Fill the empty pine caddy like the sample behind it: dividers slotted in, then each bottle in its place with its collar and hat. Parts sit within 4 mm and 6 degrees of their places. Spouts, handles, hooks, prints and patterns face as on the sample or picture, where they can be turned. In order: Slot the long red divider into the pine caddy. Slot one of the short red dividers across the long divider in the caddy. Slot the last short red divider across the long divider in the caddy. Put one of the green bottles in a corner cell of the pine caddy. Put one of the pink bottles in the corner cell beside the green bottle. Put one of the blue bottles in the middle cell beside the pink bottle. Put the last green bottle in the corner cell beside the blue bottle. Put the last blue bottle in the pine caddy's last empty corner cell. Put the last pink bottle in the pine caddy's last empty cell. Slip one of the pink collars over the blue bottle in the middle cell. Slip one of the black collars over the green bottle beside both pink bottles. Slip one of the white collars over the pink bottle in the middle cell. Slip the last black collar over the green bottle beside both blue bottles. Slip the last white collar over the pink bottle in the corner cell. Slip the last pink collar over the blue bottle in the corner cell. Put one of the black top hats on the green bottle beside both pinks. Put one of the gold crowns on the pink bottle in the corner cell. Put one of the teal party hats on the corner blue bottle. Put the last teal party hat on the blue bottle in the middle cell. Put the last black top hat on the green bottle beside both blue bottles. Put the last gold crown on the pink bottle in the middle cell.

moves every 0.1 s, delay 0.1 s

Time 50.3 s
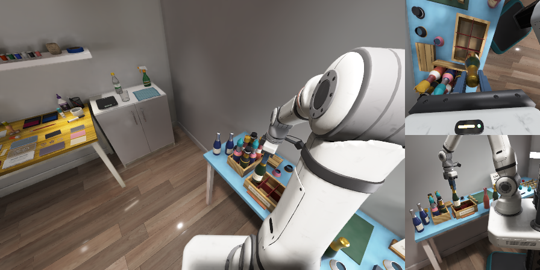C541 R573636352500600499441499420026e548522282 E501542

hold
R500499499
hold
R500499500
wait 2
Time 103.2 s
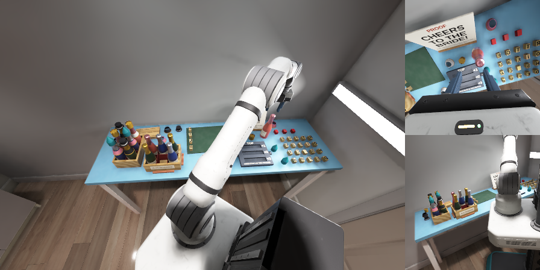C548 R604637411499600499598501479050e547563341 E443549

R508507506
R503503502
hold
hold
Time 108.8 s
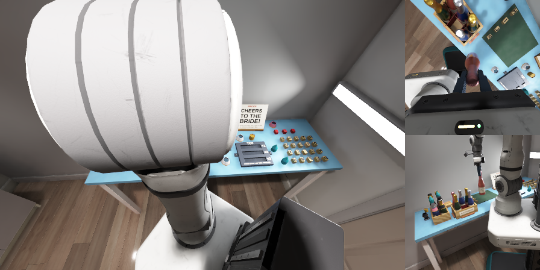C548 R480617346500600500553500585026e495516265 E443549

R439497480500486500500
R438501489499486500500
R442508506500487501500
R449515522500488500500
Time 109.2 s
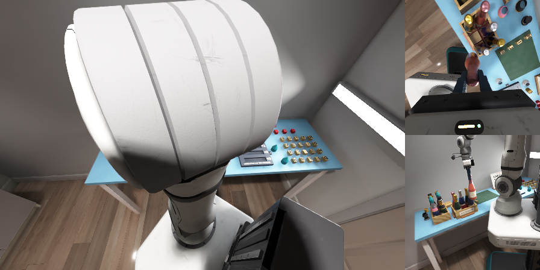C548 R457618342501600500535500594026e497516270 E443549

R463522534500490500500
R477526537499491500500
R490525527500494500500
R496521515500497500500
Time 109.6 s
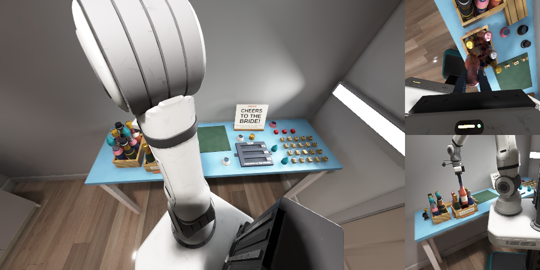C548 R446629353500600499523500597026e486517288 E443549

R499513505
R500507502
R500503501
R500501500
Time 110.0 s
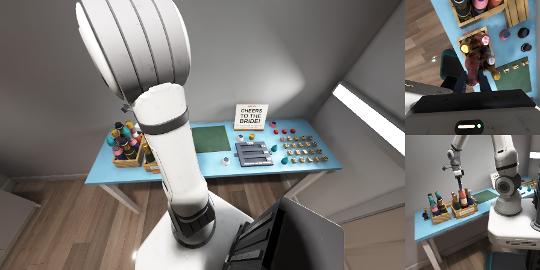C548 R446633355500600499522500597026e484517292 E443549

R500500500
hold
hold
hold
R500502500
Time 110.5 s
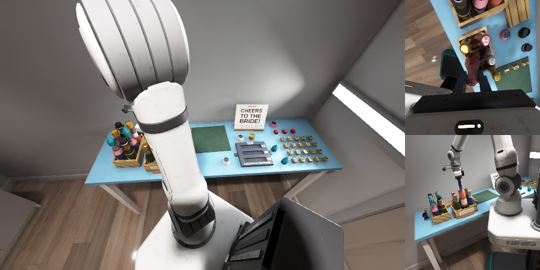C548 R446634355500600499522501597026e483517292 E443549

R500507500500499500500
R500510500
R500511500500499500500
R500516500500499500500
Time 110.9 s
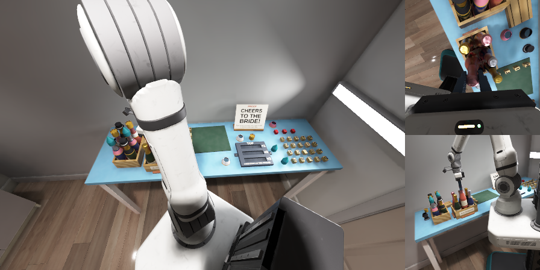C548 R446638355500600499521500598026e482518295 E443549

R500523500
R500527500
R500526500
R501519500
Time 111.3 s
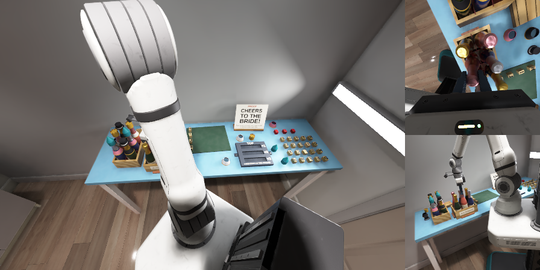C548 R446649355500600500521500598026e478520302 E443549

R501513499
R500505500
R500502499
hold
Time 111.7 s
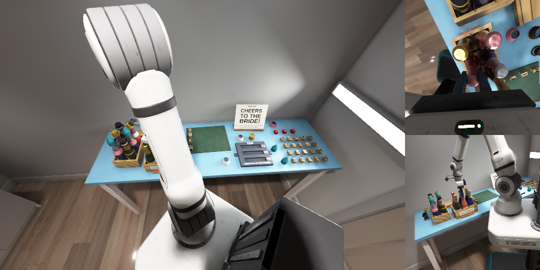C548 R446652355500600500521500598026e476521305 E443549

hold
R500498500
hold
hold
hold
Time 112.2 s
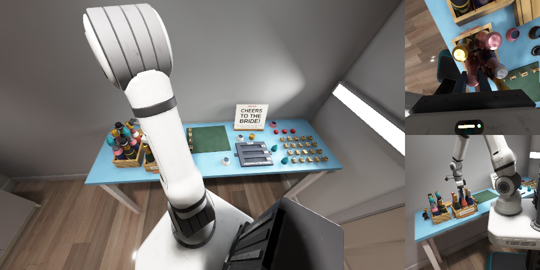C548 R446652355500600500521500598026e476521304 E443549

R500500500500500500514
hold
hold
hold
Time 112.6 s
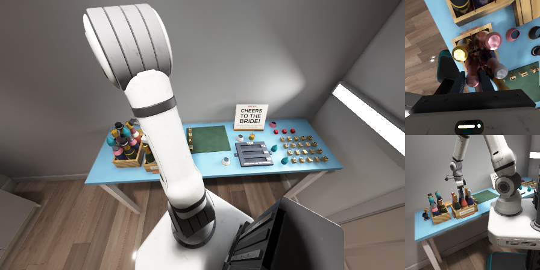C548 R446652355500600500521500598040e476521304 E443549

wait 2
R500493499
R501484499
R500469500500501500500
R500459504500503500500
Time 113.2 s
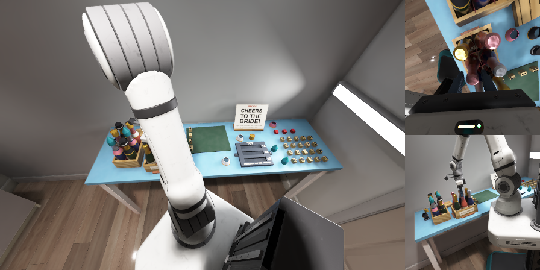C548 R446648355500600499521500598040e479520300 E443549

R497457514500505500500
R494463525500506500515
R490473541499508500500
R487483552499509500500
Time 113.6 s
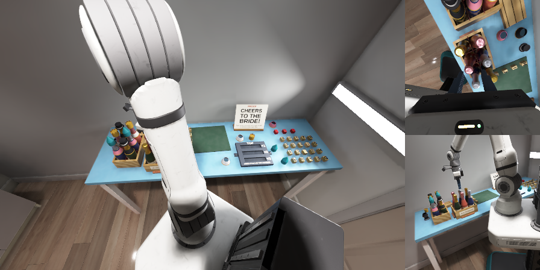C548 R444632362500600500528500596040e481519298 E443549

R487499555500510500500
R488515550501510500500
R491533540501510500500
R492547533501511500500
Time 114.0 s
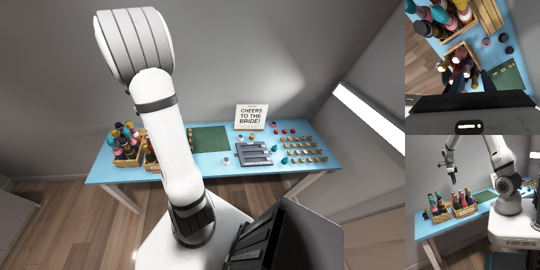C548 R439633383500600499541501591048e474526315 E443549

R493556529500511500500
R493559527500510500500
R494560525501509500500
R495560523501509500500
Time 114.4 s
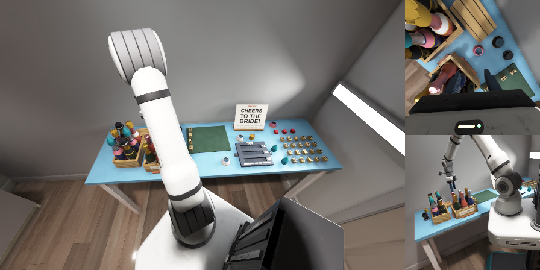C548 R437655394501600498553501585055e466538332 E443549

R496556517501508501500
R498550510500506501500
R499537503501504500500
R500525501501502500500
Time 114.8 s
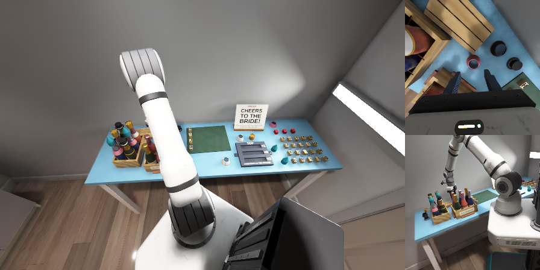C548 R435676400500600499562501579055e461550344 E443549

R500512500
hold
hold
hold
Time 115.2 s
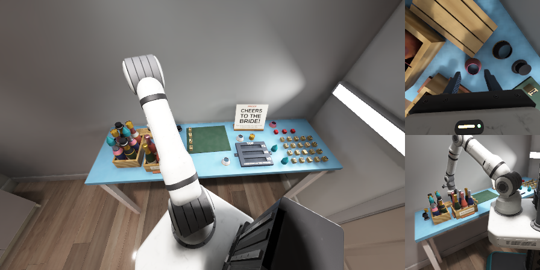C548 R435681400500600499562500578055e461552345 E443549

hold
R500505500
R499511501
R499516502
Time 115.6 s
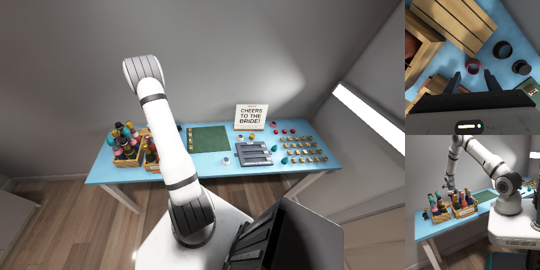C548 R435683401500600499562500578055e460553346 E443549

R499518502
R500516500
R500512500
R500506500
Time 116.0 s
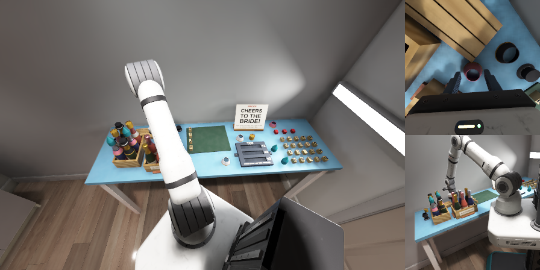C548 R435689401500600499562500578055e459557349 E443549

hold
hold
R500500499500500500488
hold
hold
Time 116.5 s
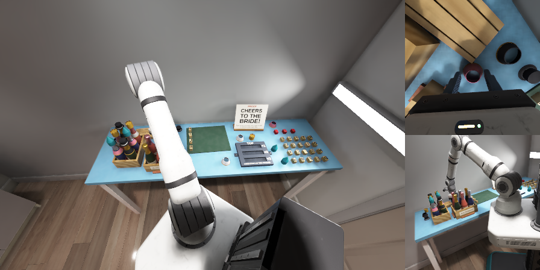C548 R435690401500600499562500578050e459557349 E443549

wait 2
R501502500
R501504500
R501505500
R500506500
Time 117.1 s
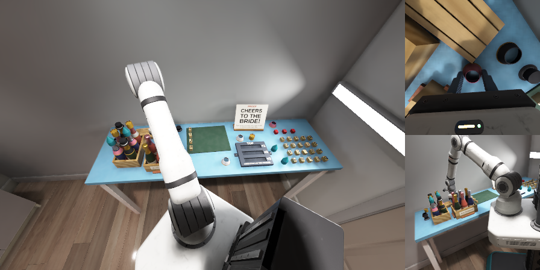C548 R435690401500600500562500578044e459558350 E443549

R500506500
hold
hold
hold
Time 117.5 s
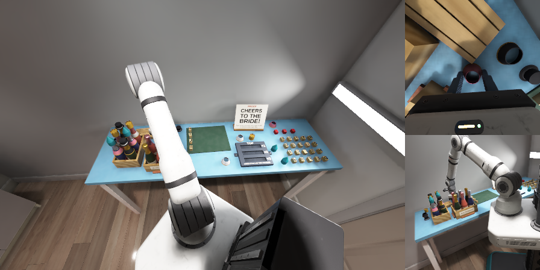C548 R435691401500600500562500578044e458558350 E443549

hold
R500494500
R500482499
R499463496
R497449490
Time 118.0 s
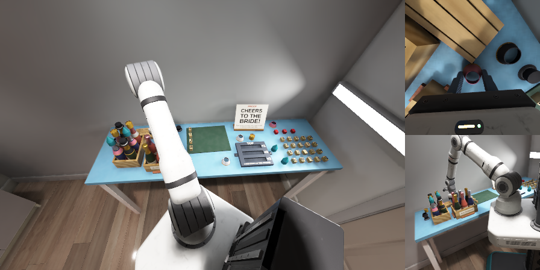C548 R435687401500600499562500578044e460554347 E443549

R496440483
R496437476
R499436473
R503436471
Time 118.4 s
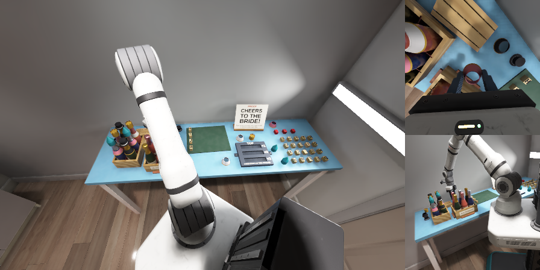C548 R434663393500600500562500578044e465537331 E443549

R509440470
R514445467
R520461463
R524479461
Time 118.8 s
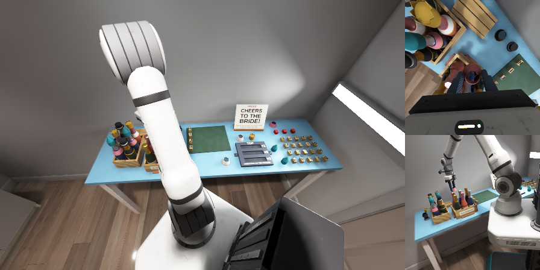C548 R437640381500600500562500578044e474525312 E443549

R522497469
R515506480
R507508491
hold
